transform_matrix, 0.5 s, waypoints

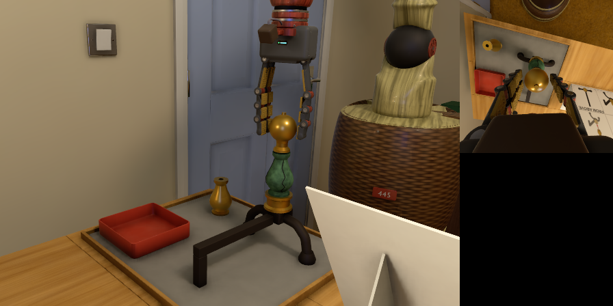R 581 -169 259, 0 0 -100, 7 100 0, 62. Camera 1298 69 428, -86 -42 -29, -44 90 3
matrix: -0.997 0.073 0.004 0.581 0.073 0.997 0.000 -0.169 -0.004 0.001 -1.000 0.259; gripper: 0.062

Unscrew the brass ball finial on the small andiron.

matrix: -0.998 0.066 0.007 0.581 0.066 0.998 -0.001 -0.168 -0.007 0.000 -1.000 0.259; gripper: 0.038
